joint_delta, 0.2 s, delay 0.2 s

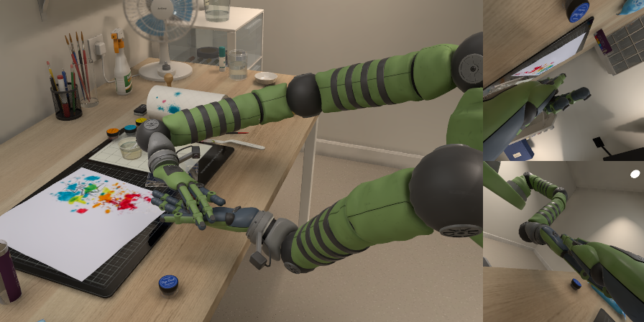R joints 72 94 86 68 -40 88 -98, 583 -404 34, 5 58 -81, 1 82 58, 31, tips 63 122 84, 27 162 112, 4 174 119. L joints -29 99 19 72 -28 -77 159, 581 -391 190, 39 -41 82, -48 67 56, 31, tips 62 -122 85, 27 -162 112, 4 -174 118. Torso joints 475. Camera 821 330 646, -37 -78 -50, -90 43 1

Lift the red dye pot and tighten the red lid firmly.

R499505495493496500493499t500500500i499499502m500501499 L496496497499502496503501t501500500i500500500m500500500 T502
